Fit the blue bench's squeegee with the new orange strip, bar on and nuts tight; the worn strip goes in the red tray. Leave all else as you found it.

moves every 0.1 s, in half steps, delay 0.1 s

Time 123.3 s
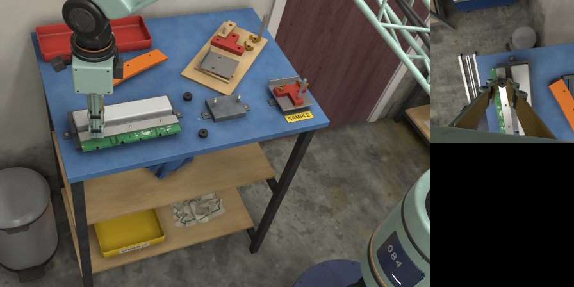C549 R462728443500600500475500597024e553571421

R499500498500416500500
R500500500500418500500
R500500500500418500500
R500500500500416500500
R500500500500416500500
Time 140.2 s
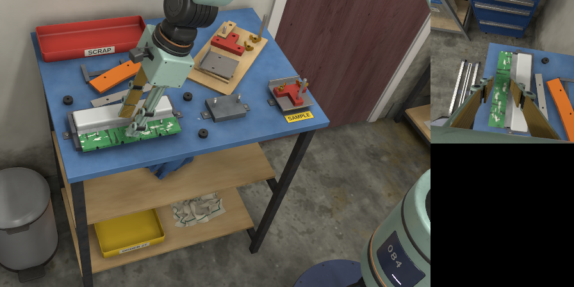C549 R482725448467594487462500593053e576552432

hold
hold
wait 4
R500504500
R500508500
R500514500
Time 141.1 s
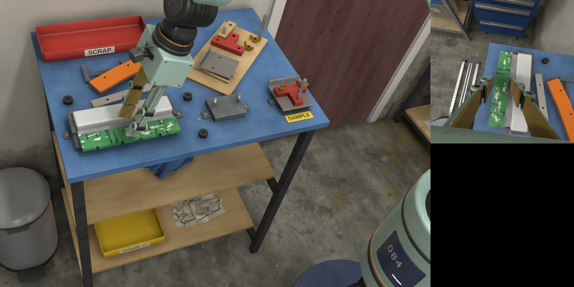C549 R482726449467594487462500593053e575552433

R500518500498502501500
R500524500
R500528500
R500524500
R500516500
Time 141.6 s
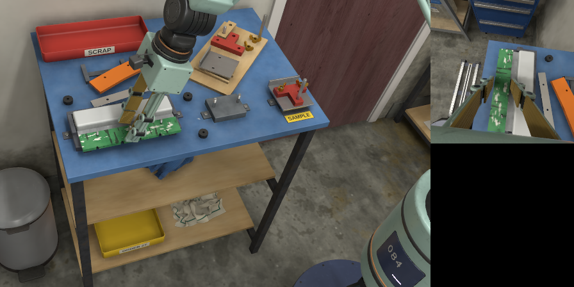C549 R482732448467593486463501593053e572556434

R500506500
hold
hold
R500500500500500500490
hold
hold
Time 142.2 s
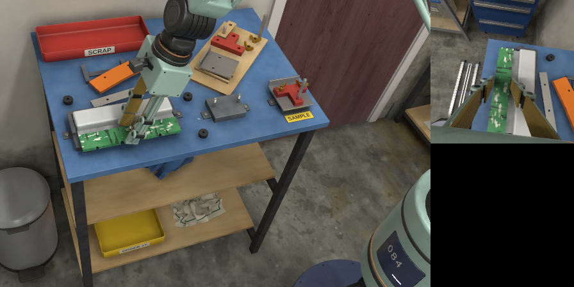C549 R482733449467593486463500593049e572556435

hold
hold
R500500500500498500493
R500500500500498500504
R500500500500500500500
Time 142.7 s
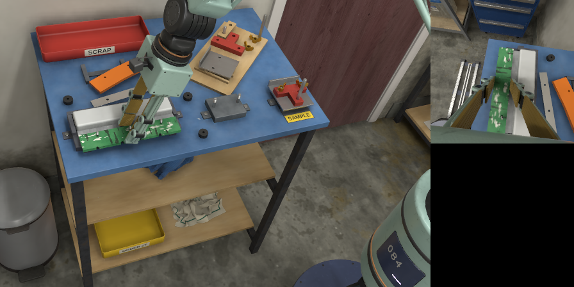C549 R482733449467593486463501593048e572556435

hold
hold
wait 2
R500494500
R500488500
R500480500
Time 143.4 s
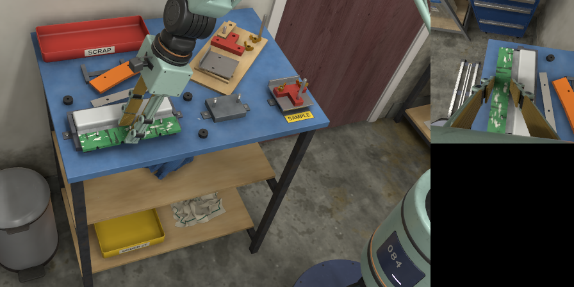C549 R482731448467593486463501593048e572555434

R500474500
R500470500
R499468503
R494468516
R488468532500500500500
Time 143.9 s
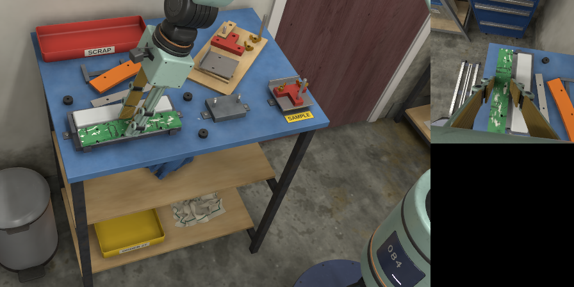C549 R482724450467593487463500593048e576551433

R476478559
R466490581503500501500
R462498596
R461498598
R460500601504502505500
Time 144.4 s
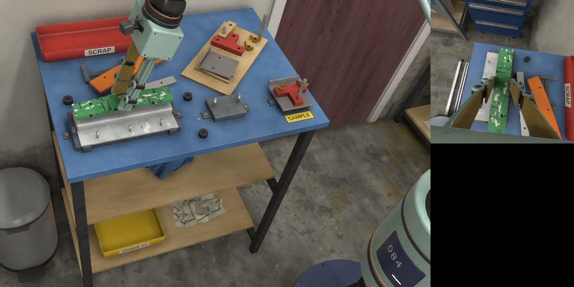C549 R474721470468594487462500593048e574557444

R459500599
R459500599506502504500
R459500599
R459500599504502505500
R461500598505502506500
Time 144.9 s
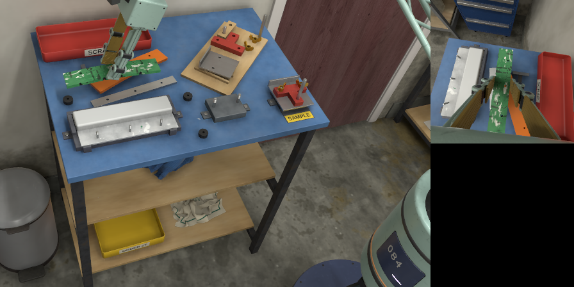C549 R463721497468594488463499593048e570569457

R461500598
R459500599
R459500599506502504500
R459500599
R459500595
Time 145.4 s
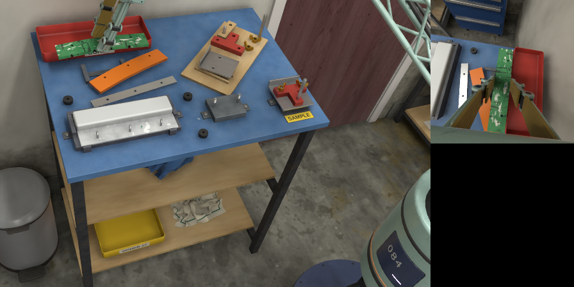C549 R453721523467594491463496593048e566585471

R462504591
R468508571504500505500
R477512552
R488514527504502505500
R495510509
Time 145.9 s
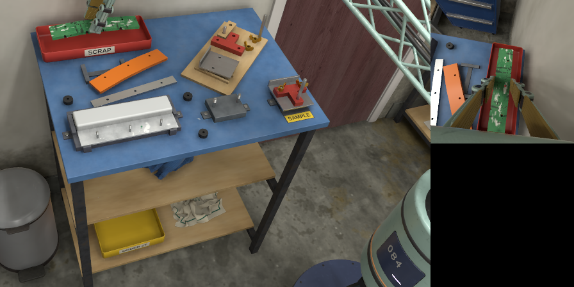C549 R446723540465593492463494593048e562600480

R499506498
hold
hold
hold
hold
hold
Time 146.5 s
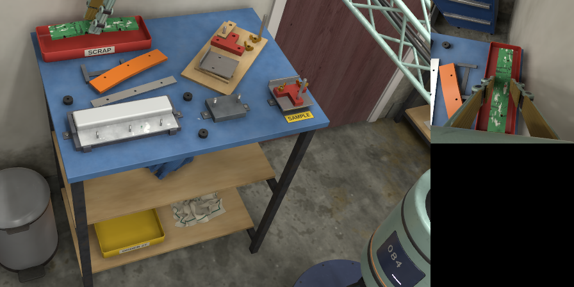C549 R446724540465593493464493593048e562599479

R498506501
R496516502
R496532502
R498542501
R498544501
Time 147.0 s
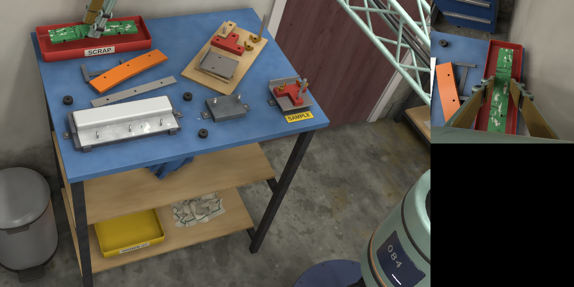C549 R445730540465593493463494593048e561603480

R500538500
R500528500
R500516500
R500510500
R502508499
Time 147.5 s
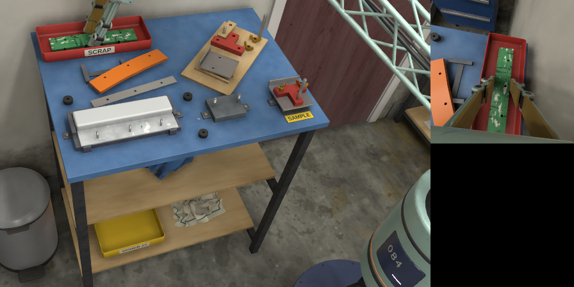C549 R445737540465593493464493593048e560607481

hold
hold
R500500500
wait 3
R500500500500500500510
R500500500500500500505
hold
hold
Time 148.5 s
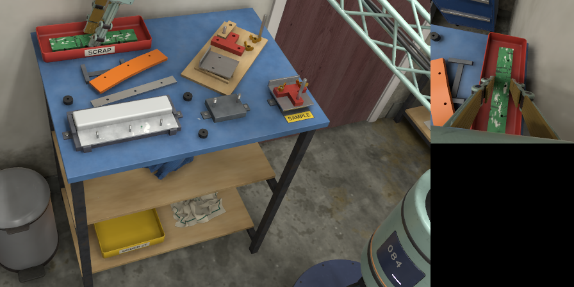C549 R445737540465593493464493593053e560607481

hold
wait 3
R500490500
R500478500
R502460499500496500500
R505452496500490500500
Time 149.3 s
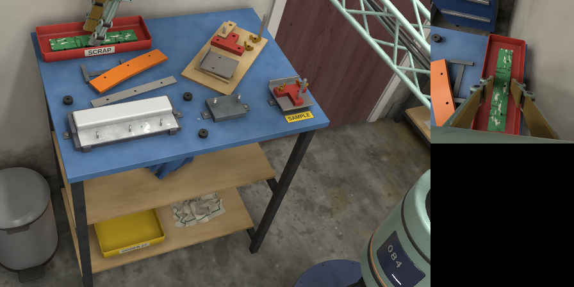C549 R445733540464593493463493593054e561604481

R519454483499486498500
R535466465497484499507
R553480448497478499500
R568492437497474497500
R575498432495470498500
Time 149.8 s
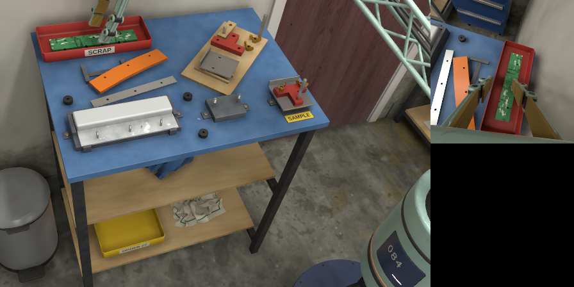C549 R456725530466593486448493585061e567590477

R574498430495470498500
R571500433495472498500
R565502438494476496500
R551508453494482496500
R536514467494486496500
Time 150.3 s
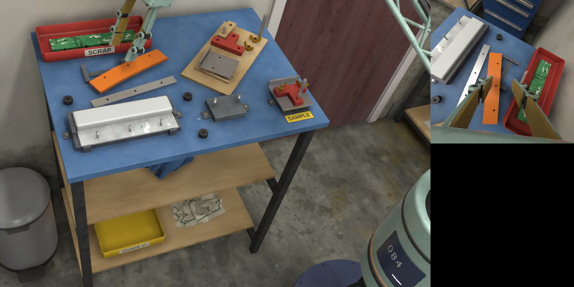C549 R473725514469592478431494572061e574577473

R519518483
R506514495497496497500
hold
R500502500
hold
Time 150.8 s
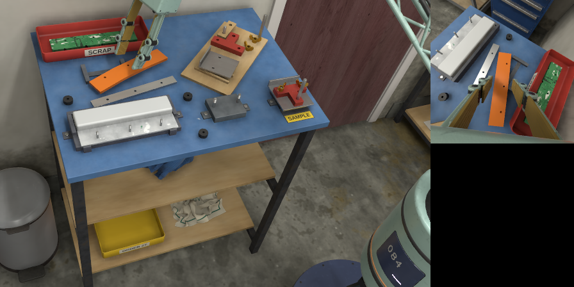C549 R475728511471592475428496569061e574578474

hold
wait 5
R500504500
R500506500
R500512500500498500500
R501518502
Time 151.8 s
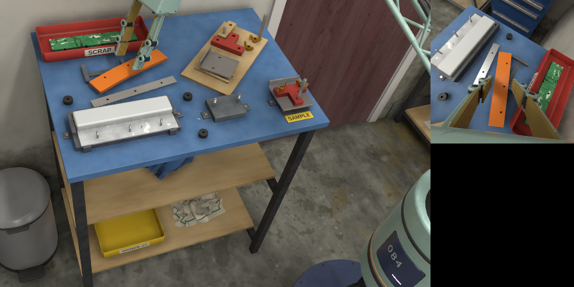C549 R475729511471592474428497569061e573579474

R501524502
R500526500
R500522500
R500518500
hold
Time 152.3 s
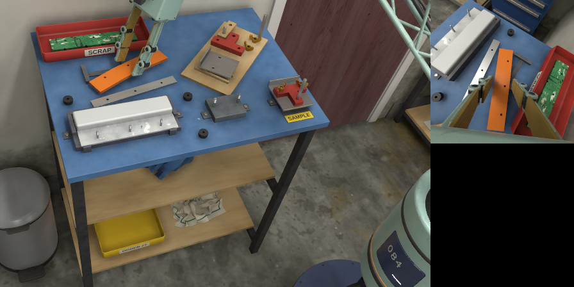C549 R475735512471592474427497569061e571583476

R502502499
hold
R500500500502500499482
hold
hold
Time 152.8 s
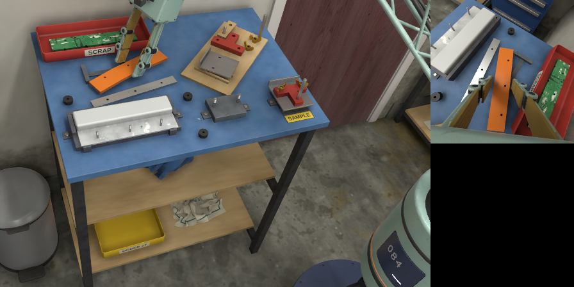C549 R475735512472593475427496569060e571583476

hold
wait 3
R500500500500500500493
R500500500500500500504
hold
hold
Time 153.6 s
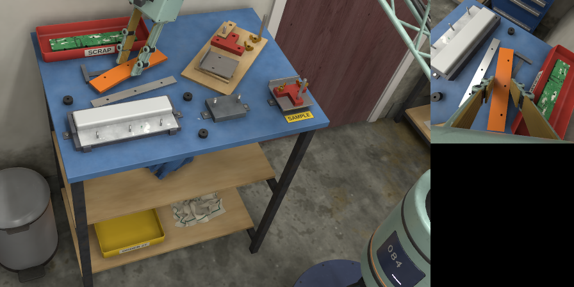C549 R475735512472593475427496569048e571582475

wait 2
R500490500
R500476500
R502454499
R501440497
R501444487500504500500
R500460471499508498500
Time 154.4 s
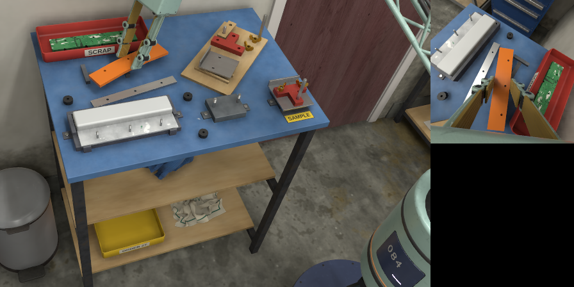C549 R475725511471593476428496569048e575576472

R502480440498512496500
R503488413498518496500
R506494395500524496500
R508496389501526493500
R506498390499526494500
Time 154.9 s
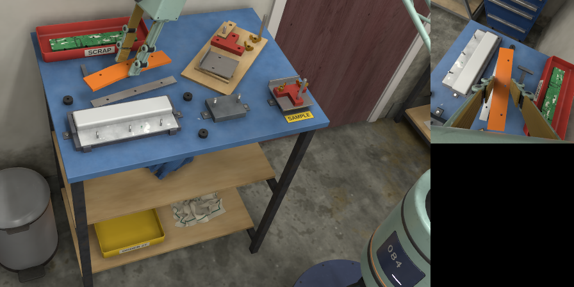C549 R476721492469593481440497580048e576563457

R503500389498526495500
R505498393498524495500
R505498399498520495500
R504506421497514497500
R503514444497508497500
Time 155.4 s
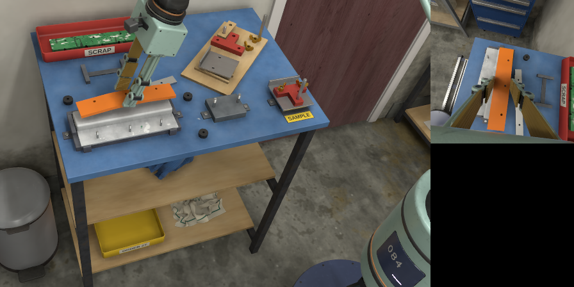C549 R478721464469594488460498592048e576554439

R502516471
R500512491497500499500
R501506502
hold
hold
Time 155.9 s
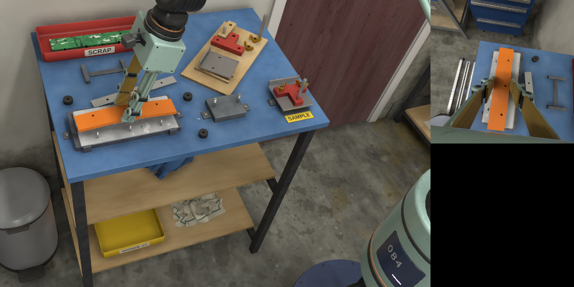C549 R478724458469594487462500592048e574555438

hold
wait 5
R501500497
R502500495
R503500492
R505498491
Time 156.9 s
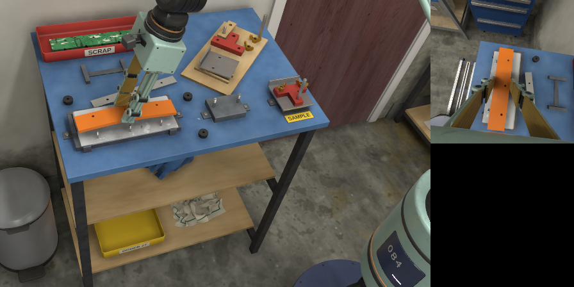C549 R478724458469594487462500593048e574555437

R506500489
R506500489500500500500
R504500489
R504498489
R504498489
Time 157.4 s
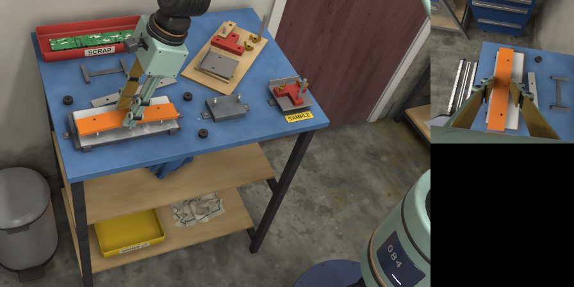C549 R480724455469594488462500593048e575553435

R504500489
R504500489
R504500489503500501500
R504500489
R505498487
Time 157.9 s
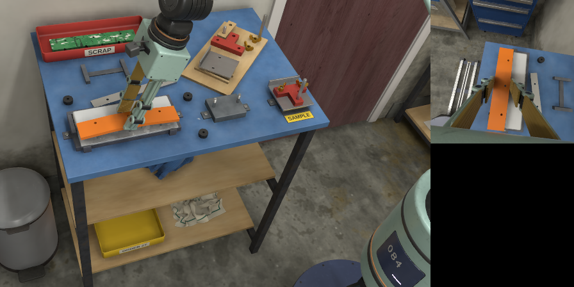C549 R481725452468594489462498593048e575552433

R504498489
R504498489
R505500491
R504502489
R505504491
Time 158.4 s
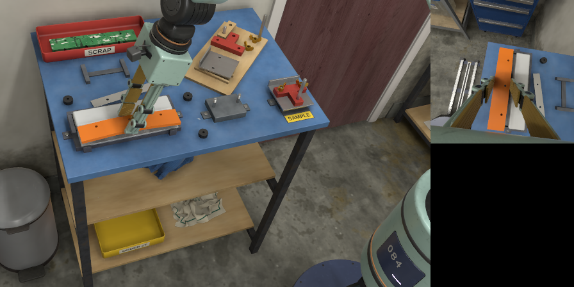C549 R482724449468594489462498593048e576551432

R502508495
R501510497
R500510500
R500510500
R500510500
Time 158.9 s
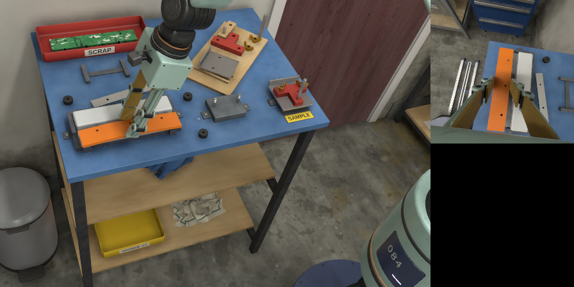C549 R482727449469594489462499593048e574553432

R500510500
R500510500
R500510500
R500512500
R500512500
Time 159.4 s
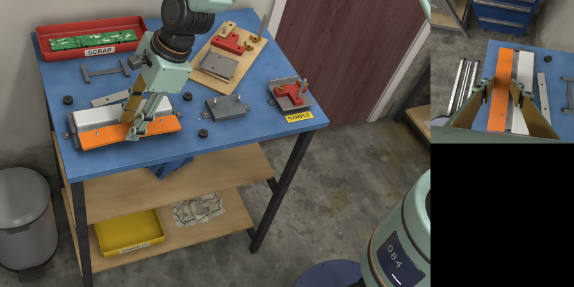C549 R482730449469594489462499593048e573554433

R500512500
R500510500
R500508500
R500506500
hold
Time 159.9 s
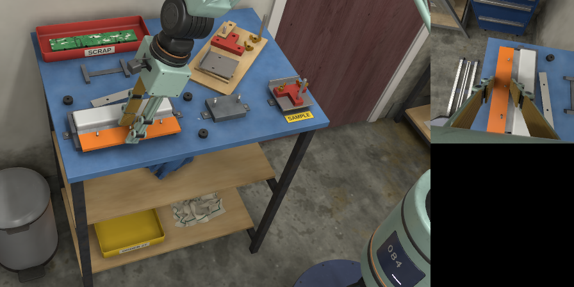C549 R482732449469594489462498593048e571556433

hold
R500500500
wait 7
R500500500500500500510
R500500500500500500504
hold
hold
hold
